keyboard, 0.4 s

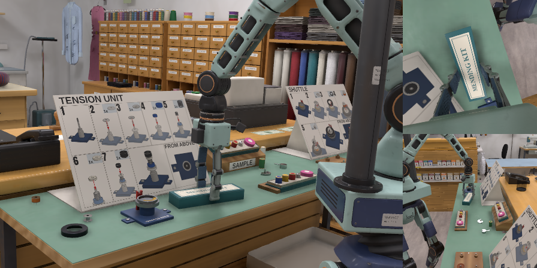R 36 377 1184, 0 100 -1, 51 -1 -86, 57. Base. Camera 410, 1 19 98, 100 -5 0

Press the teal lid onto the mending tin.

> d7 r30 w5 q1 x12
